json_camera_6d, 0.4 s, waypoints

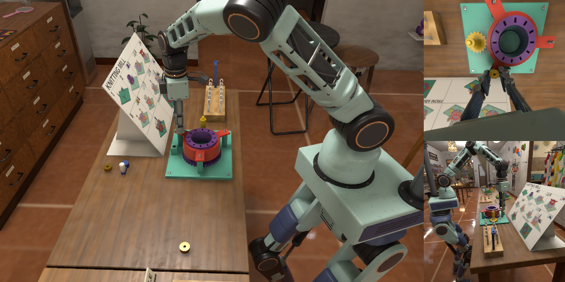R -106 -53 1038, -1 78 63, 22 61 -76, 24. Base. Camera 1573, 0 -78 -63
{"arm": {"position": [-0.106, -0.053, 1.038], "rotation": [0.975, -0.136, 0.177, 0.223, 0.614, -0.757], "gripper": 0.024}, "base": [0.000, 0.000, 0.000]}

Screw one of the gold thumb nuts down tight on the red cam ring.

{"arm": {"position": [-0.106, -0.055, 1.036], "rotation": [0.812, -0.363, 0.457, 0.583, 0.513, -0.629], "gripper": 0.039}, "base": [0.000, 0.000, 0.000]}
